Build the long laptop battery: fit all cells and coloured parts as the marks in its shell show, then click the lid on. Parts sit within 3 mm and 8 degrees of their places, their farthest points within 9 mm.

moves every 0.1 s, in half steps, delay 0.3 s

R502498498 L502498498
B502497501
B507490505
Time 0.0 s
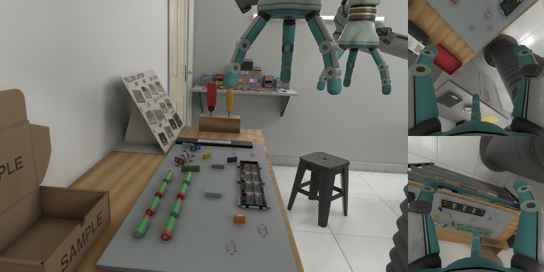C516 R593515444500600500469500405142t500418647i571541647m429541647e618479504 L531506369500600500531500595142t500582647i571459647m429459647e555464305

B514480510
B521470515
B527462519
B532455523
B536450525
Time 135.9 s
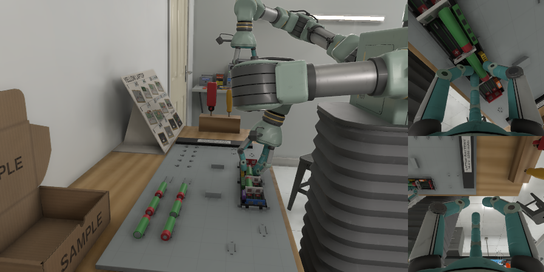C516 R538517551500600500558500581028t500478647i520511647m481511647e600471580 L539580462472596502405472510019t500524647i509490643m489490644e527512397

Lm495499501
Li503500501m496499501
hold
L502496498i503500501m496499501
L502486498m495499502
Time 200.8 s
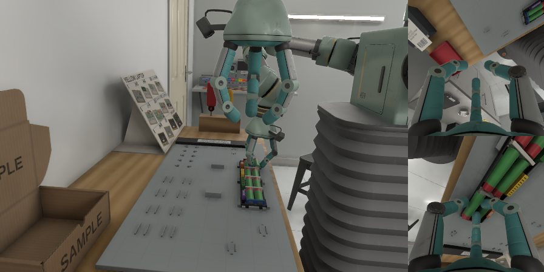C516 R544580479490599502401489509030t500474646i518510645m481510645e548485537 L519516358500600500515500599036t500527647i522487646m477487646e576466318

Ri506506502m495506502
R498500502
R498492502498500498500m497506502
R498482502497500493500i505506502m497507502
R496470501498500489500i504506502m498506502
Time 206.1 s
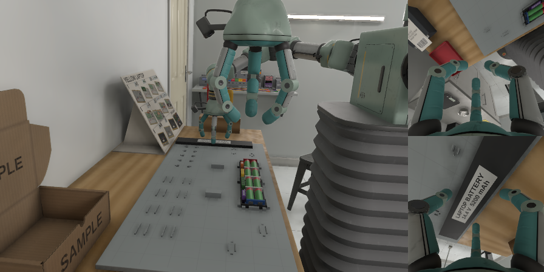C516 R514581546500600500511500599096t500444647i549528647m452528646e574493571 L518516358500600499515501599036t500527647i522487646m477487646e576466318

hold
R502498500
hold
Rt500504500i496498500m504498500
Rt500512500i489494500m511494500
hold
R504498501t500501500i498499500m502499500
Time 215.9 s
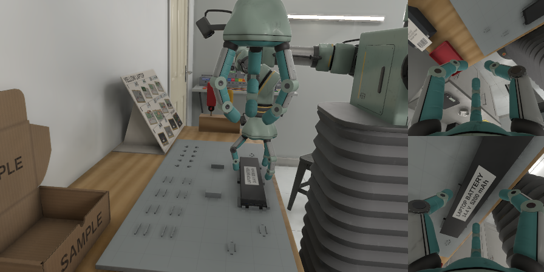C516 R540575453500600500599500489087t500449647i544525646m455526647e540498521 L518517358500600500515500599036t500527647i522487646m477487646e576466318

R496502501t500512500i490494500m510494500
R496502501t500513500i490494500m511494500
R495502503t500513500i490494500m511494500
R495500503t500506500i491495500m510494500
R495500503t500505500i496498500m505497500
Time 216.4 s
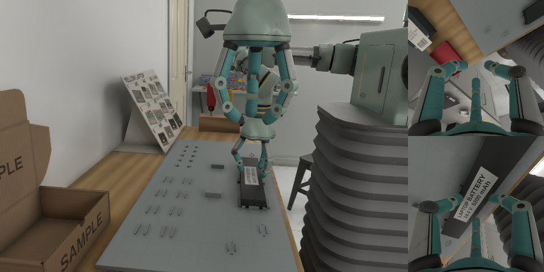C516 R539576453500600500599500489050t500468647i528516646m471517647e540498521 L518517358500600500515500599036t500527647i522487646m477487646e576466318

R498500502t500502499m501499499
Rt500506498i496497498m505497498
R502502500t500501500i498499500m502499500
R502504500t500502499i496498499m504498499
R502506502t500505498i493496497m507496497
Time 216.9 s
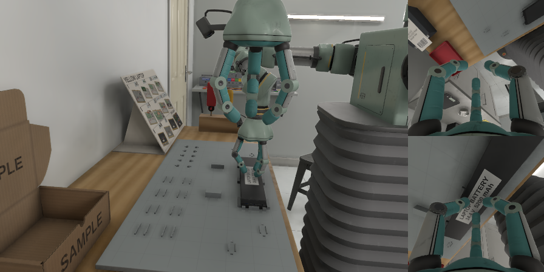C516 R537576453500600500599500489028t500479646i520512647m481511646e540498521 L518517358500600500515500599036t500527647i522487646m477487646e576466318

R502508502t500499501i500500501m499500501
R502508502
R504510503i504502502
R504514503t500495502i504502502m495503502
R504518503t500494502i505503502
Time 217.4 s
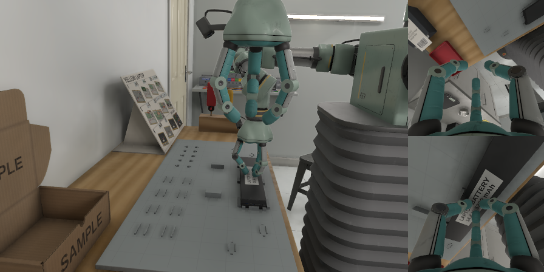C516 R537578453500600500599500489017t500484645i514508645m486508645e540499520 L518517358500600500515500599036t500527647i522487646m477487646e576466318

R502520502t500493502i506503502m494504502
R502522502t500493503i507504503m493504503
R504522503t500492504m492504504
Rt500491504i508504504m492504504
Rt500490504m491505504
Rt500489505i509505505m490505505
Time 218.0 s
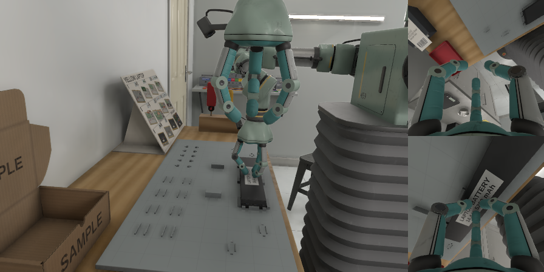C516 R537578453499600500599501489017t500484645i514509644m486509644e540500520 L519516358500600500515500599036t500527647i522487646m477487646e575466318

Rt500488505i510505505m489505505
R504518503t500482505i515508505m484508505 Lt500504500i504498500m496498500
R502510502t500471504i525514504m475514504 Lt500512500i512493500m489494500
R502500502t500462502i535520502m465520502 Lt500520500i518490500m483490500
R503484505t500456498i543525498m457524497 Lt500524500i522487500m478487500
R505464505t500473496i546526492m454526491 Lt500524500i522487500m478487500
R502436511t500489499i529517493m471517493
R499412518t500500501i502501500m498501501
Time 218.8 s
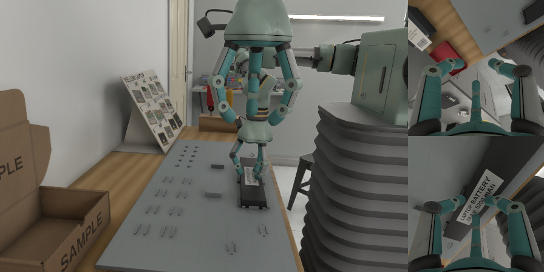C516 R537577453499600500599501489069t500452648i534520647m465520647e540499520 L518517358500600500515500599067t500542647i536480647m465480647e575466318

R496398526t500503501i489494504m512493505
R493388529i487493504m514492504
R491382531m508496502
R491382531i496498501
R491388529
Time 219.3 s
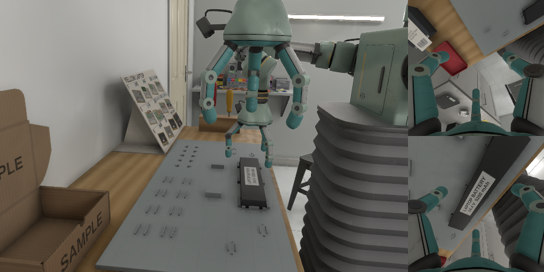C516 R536561456499600500599501489119t500436646i560535645m440534645e543486525 L519516358500600500515500599108t500562647i554469647m446469647e576466318

R494400525
R497418520
R497438516
R500464510
hold
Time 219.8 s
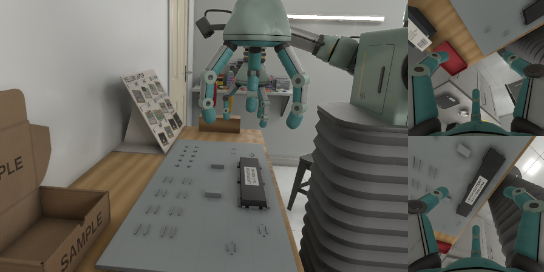C516 R534537462499600500599500489111t500437646i555532646m445532646e549471531 L518517358500600500515500599108t500562647i554469647m446469647e576466318

hold
hold
hold
hold
hold
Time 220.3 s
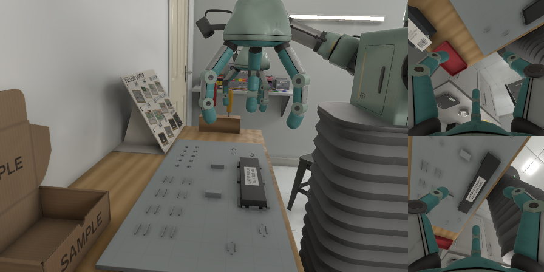C516 R533531464500600500599500489111t500437646i555532646m445532646e551468532 L518517358500600500515500599108t500562647i554469647m446469647e576466318

hold
hold
hold
hold
hold
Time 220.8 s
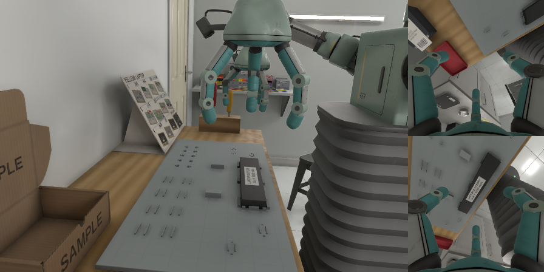C516 R533531464500600500599500489111t500437646i555532646m445532646e551468532 L518517358500600500515500599108t500562647i554469647m446469647e576466318

hold
hold
hold
hold
hold
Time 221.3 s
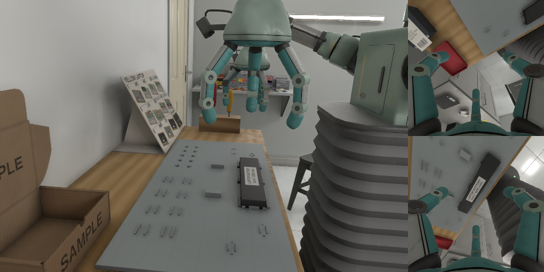C516 R533531464500600500599500489111t500437646i555532646m445532646e551468532 L518517358500600500515500599108t500562647i554469647m446469647e576466318

done
